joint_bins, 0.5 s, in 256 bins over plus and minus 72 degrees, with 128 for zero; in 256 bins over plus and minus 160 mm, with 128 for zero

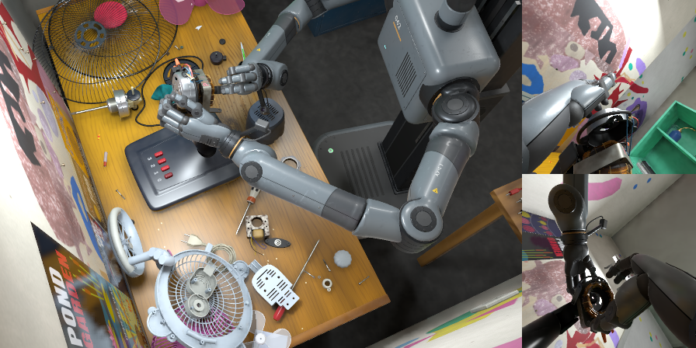R joints 31 32 -39 100 -116 -36 111, 595 23 350, 96 14 25, -29 45 84, 78, tips 17 0 124, 28 94 125, 6 94 125, -13 40 66. L joints 72 72 -62 93 -139 -10 -47, 672 58 414, 16 -99 1, -95 -16 -27, 0, tips 67 -95 79, 27 -81 104, 6 -85 111, -16 -79 105. Torso joints 554. Base. Camera 676 656 1384, -12 -36 -93, -98 22 4

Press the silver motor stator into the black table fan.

128 128 128 128 128 128 128 211 128 128 128 128 128 128 128 128 128 128 128 128 125 124 133 129 129 132 123 0 128 128 128 128 128 128 128 128 128 128 128 128 128 128 128 128
